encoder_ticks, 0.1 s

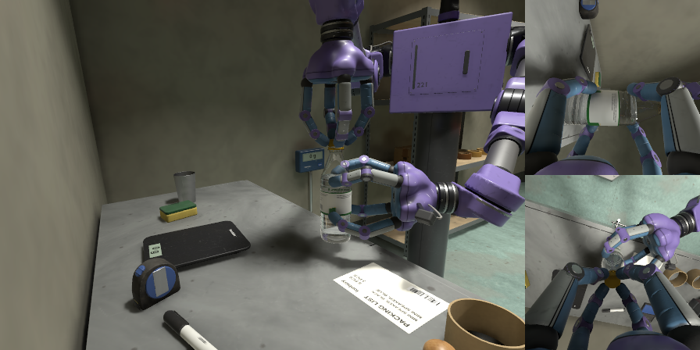R joints 73 -7 41 60 -150 37, 780 -173 1100, 0 0 -100, 86 50 0, 25, tips 0 -22 177, 22 0 178, 1 22 178, -22 0 178. L joints 53 -13 19 111 -76 138, 781 -167 981, 25 -97 0, 69 17 71, 80, tips 0 49 177, 52 0 178, 0 -50 177, -50 -1 177. Camera 1354 6 1173, -82 -52 -24, -52 85 -5
2873,1969,2516,2727,341,2473,25,0,-22,177,22,0,178,1,22,178,-22,0,178,2656,1904,2267,3316,1185,3618,80,0,49,177,52,0,178,0,-50,177,-50,-1,177

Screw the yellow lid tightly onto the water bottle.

2866,1968,2526,2730,335,2755,10,0,-6,168,0,0,164,0,-1,165,-2,0,166,2654,1903,2272,3314,1185,3620,65,0,37,173,27,-12,169,13,-29,169,-31,13,171
